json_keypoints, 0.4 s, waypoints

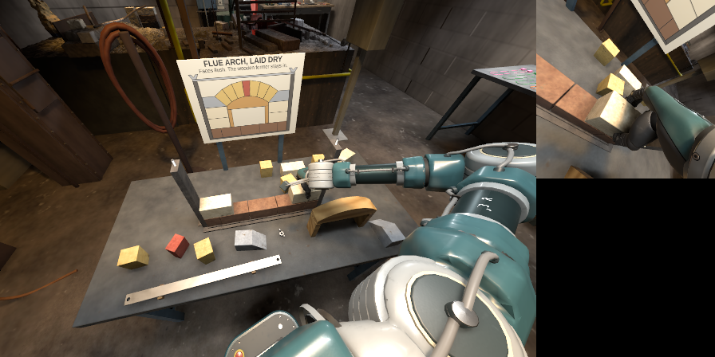R 436 -379 122, -6 -16 -99, 95 -31 0, 51, tips 15 14 125, 24 79 125, 7 80 125, -10 43 56, -22 42 51. Base. Camera 121 -43 683, 58 -31 -75, -48 -88 0
{"arm": {"points": [442.9, -359.9, 240.4, 402.7, -368.7, 122.3, 469.9, -390.2, 122.1], "thumb": [15.3, 13.9, 124.7], "index": [24.3, 79.4, 125.5], "middle": [7.4, 79.6, 125.4], "ring": [-9.8, 43.3, 55.6], "little": [-22.0, 41.6, 50.8]}, "base": [0.0, 0.0, 0.000]}

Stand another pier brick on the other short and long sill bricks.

{"arm": {"points": [441.9, -361.3, 236.4, 408.6, -372.9, 118.3, 462.1, -389.5, 118.2], "thumb": [16.4, 25.0, 123.7], "index": [23.3, 74.5, 125.5], "middle": [6.4, 73.6, 124.4], "ring": [-9.9, 42.7, 55.7], "little": [-21.7, 41.6, 50.8]}, "base": [-0.1, -0.1, 0.000]}
